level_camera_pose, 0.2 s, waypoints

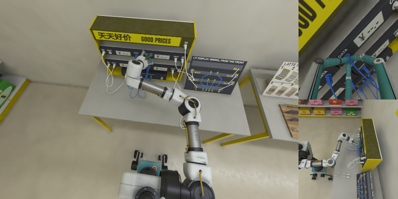R -13 653 682, 23 52 82, 16 81 -56, 4, tips 0 -1 197, 9 8 199, -10 7 199. Base. Camera 960, 0 89 46, 100 0 0
R497663420523552582516581444004t500500500i500500500m500500500 B500500500

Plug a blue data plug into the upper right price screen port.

R497664422524552582519581444033t500511496i462484480m538485481
